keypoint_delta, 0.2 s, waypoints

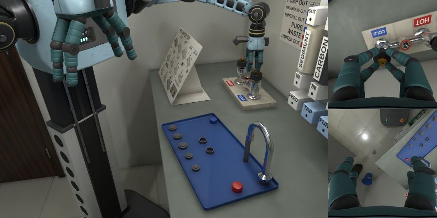R -126 141 411, 0 100 0, 61 0 79, 112, tips 19 -66 131, 19 66 131, -19 66 131, -19 -66 131. L 350 412 1000, 0 100 0, 15 0 99, 11, tips 19 14 131, 19 -13 131, -19 -14 131, -19 14 131. Base. Camera 586, -4 51 86, 100 7 0

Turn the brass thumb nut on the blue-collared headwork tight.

R500500500 L502500489478500500520500499t500500500i500500500m500500500r500500500 B500500500
